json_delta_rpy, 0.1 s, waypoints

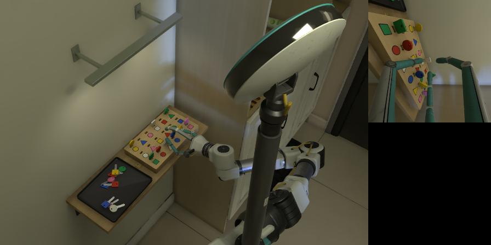R 637 -196 107, 94 18 -28, 33 -64 70, 41, tips 0 -27 200, 23 14 199, -23 14 200. Base. Camera -318 538 1514, 51 -43 -74, -62 -78 3

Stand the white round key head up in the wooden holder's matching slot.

{"arm": {"position": {"x": -35.7, "y": 110.1, "z": 6.0}, "rotation": {"roll": -5.4, "pitch": 15.2, "yaw": 1.5}, "grip": 0.23, "thumb": {"thumb_x": 0.0, "thumb_y": -0.1, "thumb_z": 0.0}, "index": {"index_x": 0.1, "index_y": 0.1, "index_z": -0.1}, "middle": {"middle_x": -0.1, "middle_y": 0.0, "middle_z": -0.1}}}
